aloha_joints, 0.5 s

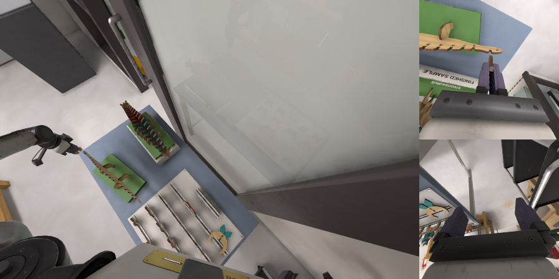R joints -66 21 19 133 -149 87 -140, -23 -370 184, -30 7 -95, -62 -77 14, 94. L joints 47 83 -98 64 113 -43 -52, 281 738 199, 0 -1 -100, 38 92 -1, 6. Torso joints 683. Camera 215 13 921, 36 9 -93, 24 -97 0
[0.821, 1.455, -1.709, 1.122, 1.978, -0.756, -0.903, 0.06, -1.158, 0.358, 0.324, 2.317, -2.592, 1.522, -2.435, 1.00, 0.683]

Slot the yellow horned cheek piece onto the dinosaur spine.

[0.783, 1.407, -1.709, 1.052, 2.027, -0.730, -0.940, 0.00, -1.157, 0.358, 0.324, 2.317, -2.592, 1.523, -2.435, 1.00, 0.683]
